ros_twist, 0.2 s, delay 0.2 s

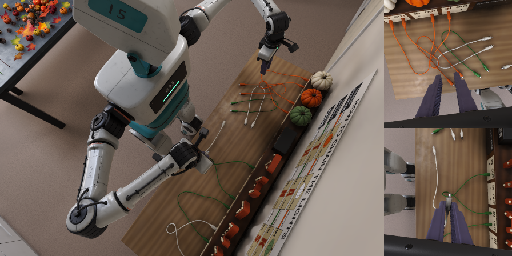R 365 -115 255, 5 27 -96, 99 -16 1, 11. L 369 369 232, 6 -1 -100, 0 -100 0, 26. Base. Camera 493 -247 1123, -25 22 -94, 82 57 -9

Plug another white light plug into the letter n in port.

right_twist: {linear: {x: 0.062, y: -0.158, z: -0.057}, angular: {x: 0.00, y: -0.02, z: -1.36}}
right_gripper: {position: 0.000}
left_twist: {linear: {x: 0.000, y: 0.000, z: 0.000}, angular: {x: 0.00, y: 0.00, z: 0.00}}
left_gripper: {position: 0.026}
cmd_vel: {linear: {x: 0.000, y: 0.000}, angular: {z: 0.00}}
